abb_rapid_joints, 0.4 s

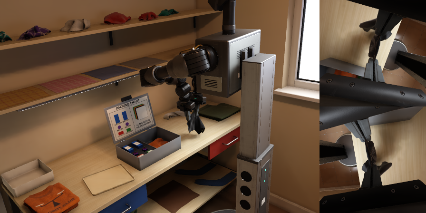R joints 58 35 -90 118 -71 -29 75, 365 -156 953, 0 22 -98, 100 -2 0, 2. L joints 70 -4 -106 94 -65 -22 94, 367 -71 953, -1 -19 -98, -100 2 0, 2. Torso joints 938. Base. Camera -683 1385 1746, 62 -70 -36, -77 -64 -7
T_ROB_R: MoveAbsJ [58.5,35.3,-90.2,118.0,-70.8,-28.7,75.1], vmax, fine, tool0;
T_ROB_R: g_MoveTo 2.2;
T_ROB_L: MoveAbsJ [70.4,-3.9,-106.2,94.5,-65.2,-21.6,93.6], vmax, fine, tool0;
T_ROB_L: g_MoveTo 2.2;
Set_torso [937.9];
Set_base [0.0,0.0,0.0];

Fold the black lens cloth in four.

T_ROB_R: g_MoveTo 5.3;
T_ROB_L: MoveAbsJ [70.4,-4.1,-106.2,94.4,-65.2,-21.6,93.6], vmax, fine, tool0;
T_ROB_L: g_MoveTo 0.0;
